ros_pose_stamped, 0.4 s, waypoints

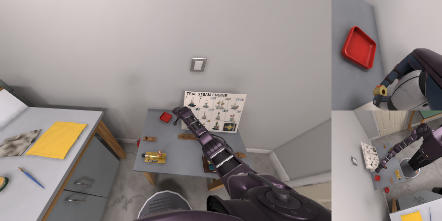R 626 -192 103, 15 -31 -94, 91 42 1, 6, tips 13 25 104, 13 51 106, 6 38 52, -8 36 47, -18 35 43. Base. Camera 129 -16 759, 65 -11 -75, -17 -99 0
pose: {position: {x: 0.6262, y: -0.1919, z: 0.1029}, orientation: {x: 0.530, y: 0.830, z: -0.090, w: 0.148}}
gripper: {position: 0.0063}
thumb: {thumb_x: 0.0127, thumb_y: 0.0254, thumb_z: 0.1044}
index: {index_x: 0.0129, index_y: 0.0507, index_z: 0.1057}
middle: {middle_x: 0.0056, middle_y: 0.0380, middle_z: 0.0524}
ring: {ring_x: -0.0081, ring_y: 0.0357, ring_z: 0.0475}
little: {little_x: -0.0183, little_y: 0.0350, little_z: 0.0428}
base: {forward: 0.0000, left: 0.0000, turn_left: 0.000}

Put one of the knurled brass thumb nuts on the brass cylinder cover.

pose: {position: {x: 0.6205, y: -0.1942, z: 0.1665}, orientation: {x: 0.523, y: 0.835, z: -0.089, w: 0.148}}
gripper: {position: 0.0000}
thumb: {thumb_x: 0.0139, thumb_y: 0.0416, thumb_z: 0.0995}
index: {index_x: 0.0155, index_y: 0.0343, index_z: 0.0997}
middle: {middle_x: 0.0055, middle_y: 0.0380, middle_z: 0.0523}
ring: {ring_x: -0.0082, ring_y: 0.0349, ring_z: 0.0480}
little: {little_x: -0.0180, little_y: 0.0351, little_z: 0.0427}
base: {forward: -0.0001, left: 0.0000, turn_left: 0.000}
